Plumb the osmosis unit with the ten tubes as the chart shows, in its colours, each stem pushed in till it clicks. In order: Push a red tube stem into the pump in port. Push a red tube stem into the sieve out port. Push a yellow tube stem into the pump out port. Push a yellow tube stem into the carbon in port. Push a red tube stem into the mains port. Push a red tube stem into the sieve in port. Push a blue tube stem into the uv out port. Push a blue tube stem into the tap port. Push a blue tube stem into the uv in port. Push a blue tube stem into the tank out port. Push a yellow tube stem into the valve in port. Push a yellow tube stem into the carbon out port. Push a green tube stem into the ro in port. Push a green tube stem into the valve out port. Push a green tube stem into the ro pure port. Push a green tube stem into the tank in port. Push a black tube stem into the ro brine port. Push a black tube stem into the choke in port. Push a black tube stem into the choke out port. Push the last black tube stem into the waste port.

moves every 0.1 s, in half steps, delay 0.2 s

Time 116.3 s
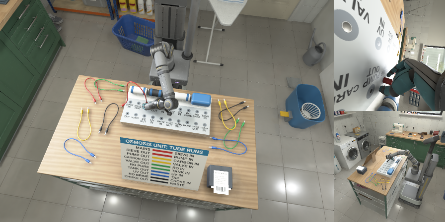C563 R476782409476572565406500465017t513519604i513560605m505537562e494723463

hold
hold
hold
hold
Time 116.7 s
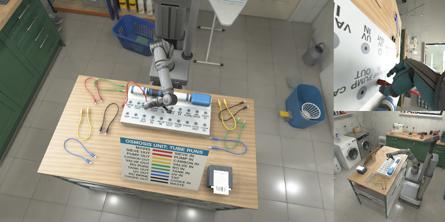C563 R476779407479579558406500465017t513518604i513560605m505536562e494720466

R499504510
R498506520
hold
R499502510
hold
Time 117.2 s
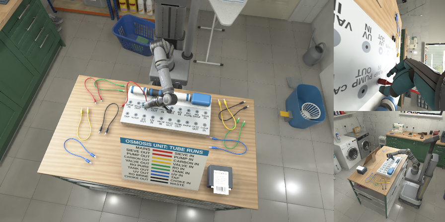C563 R476779409478579558406500465017t513518604i513560605m505536562e494719467

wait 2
Rt500502500i500497500
Rt500504500i500495500
Rt500504500i500495500
Rt500504500i500495500
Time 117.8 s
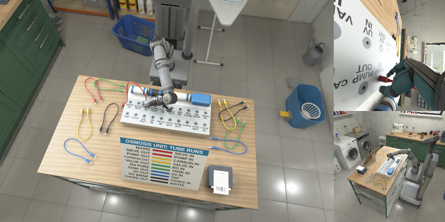C563 R476780410478579558406500465016t513519604i513559605m505536562e494719468

Rt500504500i500495500
Rt500504500i500495500
Rt500504500i500499500
Rt500504500
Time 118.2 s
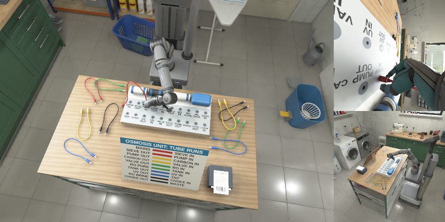C563 R476780410478579558406500465008t513524604i513553606m505536562e494719467

Rt500504500
Rt500504500
Rt500504500
Rt500503499i501494498
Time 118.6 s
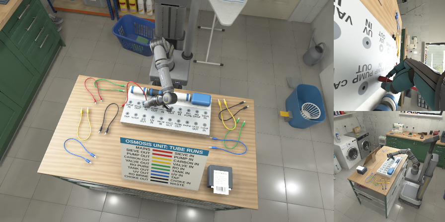C563 R476780410478579558406500465003t513529605i513553606m505536562e494719467

Rt501511496i502486495m500500498
Rt502518492i504479491m500500497
Rt502521490i504477490
Rt502520491m500500497
hold
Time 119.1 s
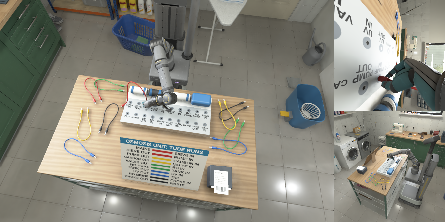C563 R476779410478579558406500465000t514531604i519551605m505537560e494719468

Rm500500497
Rt502517493i502481492
Rt501510496i501488496m500500497
Rt501508497i502490497
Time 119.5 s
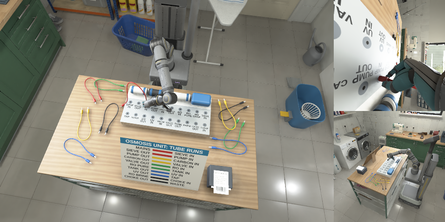C563 R476780410478579558406500465000t513531604i514551605m505537557e494719468

Rm500500498
R500496500m500501498
hold
hold
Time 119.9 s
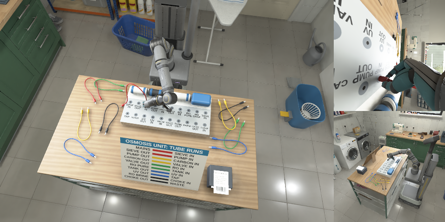C563 R476780410478579558406500465001t513530604i514551605m505537554e494719468

Rt501510497i501488496
Rt501512496i501486495
Rt501514495i502484494
Rt502517494i503482493
Rt502519493i504480492
Rt503524489i505476488
Rt502522490i504477489
R499500498t501515494i503484494m500500499
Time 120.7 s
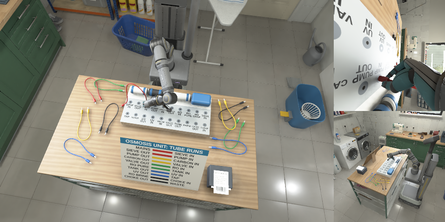C563 R476780410478579558406500465001t513531604i513550605m505538553e494719468

R497502497t502517493i503482493
R495504496t502520492i503479491
R497506497t502517493i502482492
R499506496t503520491i503480491
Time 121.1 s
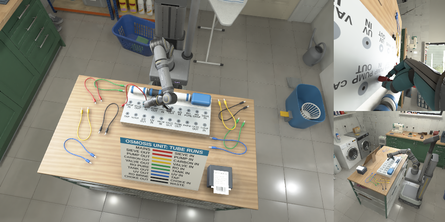C563 R475780409478579558406500465001t512531604i514550605m505538552e494719467

R501508496t505523489i505478489
R503508497t506526488i505475488
R505510497501498498500t506527487i505474487
R504510501
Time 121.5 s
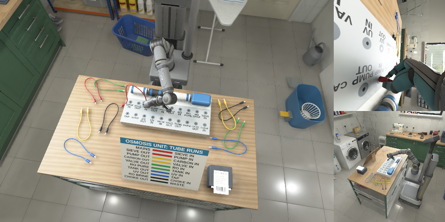C563 R475780409478579558406500465000t511531604i513550605m505538552e494719467

R501512502t507526487m500500501
R499514502
R498514499
R496516499
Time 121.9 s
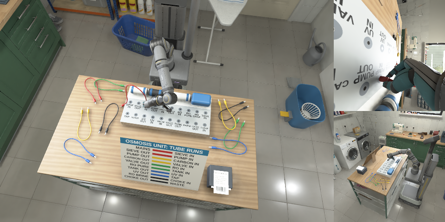C563 R476780410478579557406500465000t511532603i513550605m505537553e494719467

R497518495
R500518494
R502518494t506525488i505474486
R504518495
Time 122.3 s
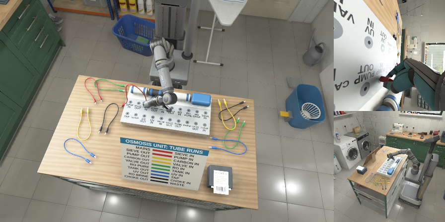C563 R475781410478579558406500465000t509532603i513550605m505537553e494719467

R505518497
hold
R502514499
R501510496
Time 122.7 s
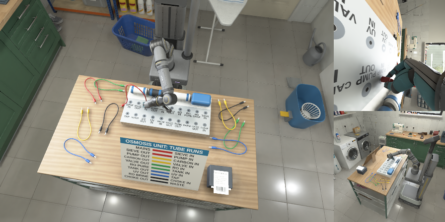C563 R475782410478579558406500465000t507533603i513550605m505537553e494720467

R501504496
R502498494
R502498494
hold
hold
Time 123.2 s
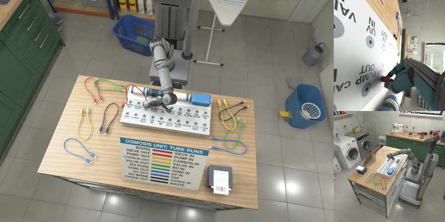C563 R475781410478579558406500465000t508533603i514550605m505537553e494719467

Ri505473486
hold
hold
Rt507519491i504479490m500500501
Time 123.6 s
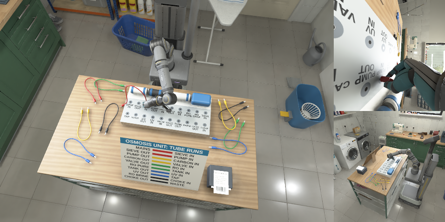C563 R475781410478579558406500465000t508533603i513549605m505537553e494719467

Rt505503498i501494497m500500503
Rt505489501i500508500m500499508
Rt505486502i500511501m500499505
Rt504486502i499511501m500500503
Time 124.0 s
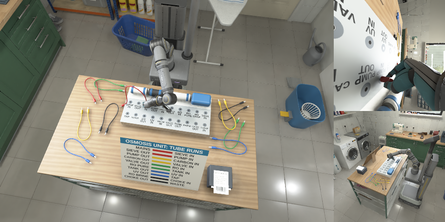C563 R475781410478579558406500465000t509531603i513550605m506537555e494719467

Rt501493501i499506501m500500502
Rt500498500i500501500m500500503
hold
hold
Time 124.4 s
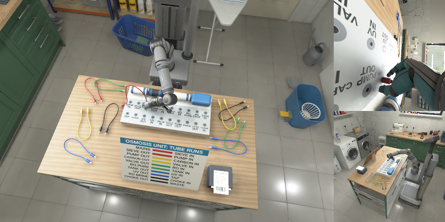C563 R476782409478579558407501464019t513517605i512561606m506536560e494719467

Rt500501500
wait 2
R500488492e493506494
R504476480
R504476480
R503486488
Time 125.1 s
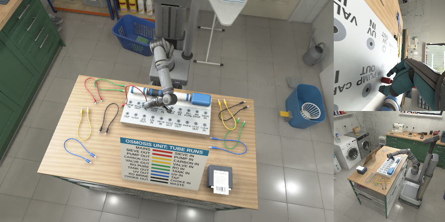C563 R476781408479579558407501464017t513519605i513561605m506536562e493720466

hold
hold
hold
R498500499
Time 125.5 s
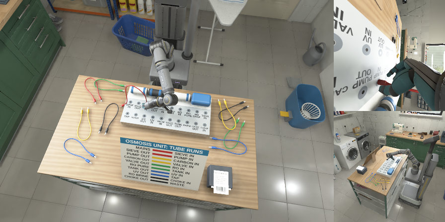C563 R476778406478579558407501464017t513519605i513561605m506536562e494721465

hold
hold
R498502499
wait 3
R496504513498502499500
R493506525
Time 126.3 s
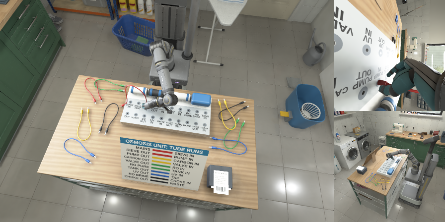C563 R476778406478579558407501464017t513519605i513561605m506536562e494721465

R493506525
hold
hold
R500500500
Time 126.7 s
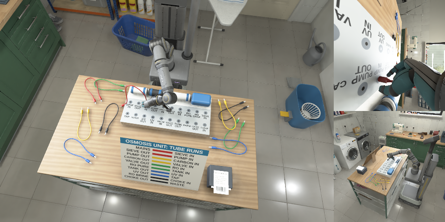C563 R476779410479579557406500465017t513519605i513561605m506536562e493719468

Rm500500501
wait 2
Rt500506500i500495500
hold
Rt500506500i500495500
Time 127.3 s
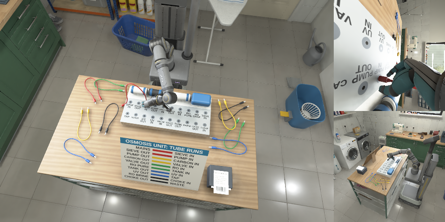C563 R476779410479579557406500465017t513519605i513560605m506536562e493719468

Rt500505500i500495500
Rt499505500i500495500
Rt499505500i500494500
Rt500505500i500497500
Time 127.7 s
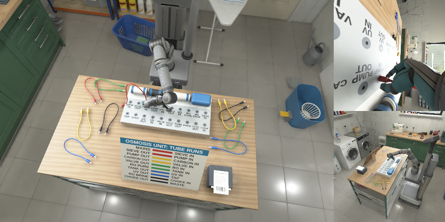C563 R476779410479579557406500465006t513526605i513554606m506536562e493719468

Rt500505500i500499500
Rt500506498i501492498
Rt501515494i503483494m500500498
Rt503522490i505475489m500500497
Rt503524489i505474488
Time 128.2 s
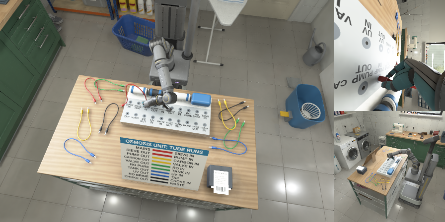C563 R476780410479579557406500465001t512530605i513551606m506536562e493719468

Rt503523490i505475489m500500497
hold
Rm500500497
hold
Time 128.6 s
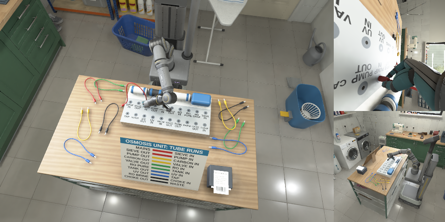C563 R475780410479579557406500465000t512531604i513550606m506537559e493719468

hold
Rm500500497
hold
R501500498t503526487i505473486
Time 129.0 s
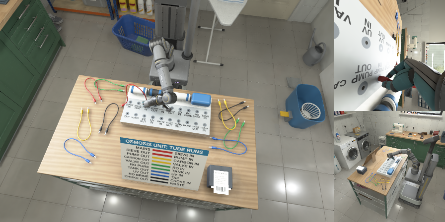C563 R476780410479579557406500465000t512531605i513550606m506537556e493719468

Rt504528486i506471485m500501498
R499502496t504529485i506471484
R497504495i506470484
R497506495
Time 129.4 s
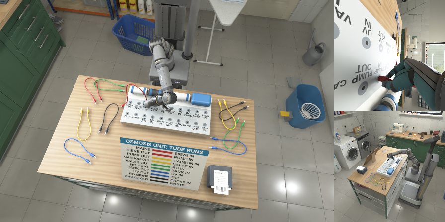C563 R476780410479579557406500465000t512532604i513550606m506538553e493719468

R498506493500500500500
R500508492
R502508492
R504510495
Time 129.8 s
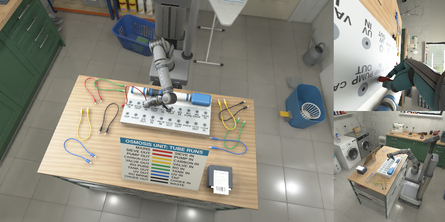C563 R475780409479579557406500466000t511531604i513549606m506538553e493719467

R505512497
R504512499
R502514501
R500514500t507527486
R498516499
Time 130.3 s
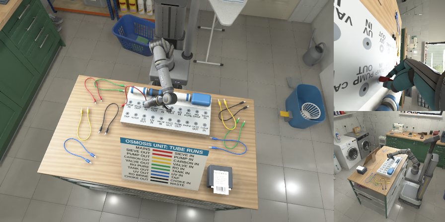C563 R476780409479579557406499466000t510533604i513550606m506538553e493719467

R497516497
R498518493
R500518492
R502518492
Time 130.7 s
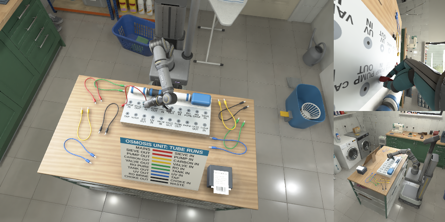C563 R475781410478579557406499466000t509533604i513550606m506538553e493720467

R504518493
R505516495
R505516497
R503514497
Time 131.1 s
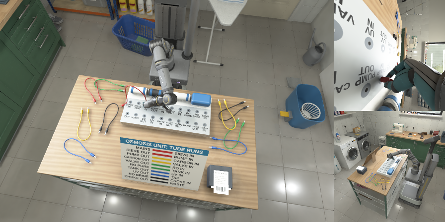C563 R476781409478579557406499466000t507533603i513550606m506538553e493720466

R501512496
R502506494
R500500494
hold
